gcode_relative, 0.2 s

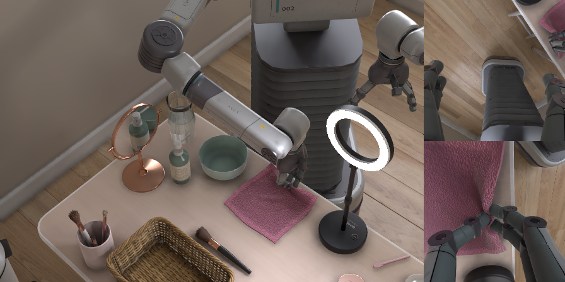R 534 -96 34, -6 6 -100, -67 74 9, 0, tips 0 -14 145, 12 1 146, -12 1 146. L 499 119 277, 0 0 -100, 0 -100 0, 126, tips 0 75 145, 12 -74 147, -12 -74 147. Camera 1694 -290 1543, -66 -1 -75, 4 100 -4

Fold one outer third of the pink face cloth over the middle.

T1 G91 G1 X6.7 Y-8.5 Z10.9 A4.3 B4.1 C0.1 S0.0
T2 G91 G1 X-0.4 Y-0.1 Z0.1
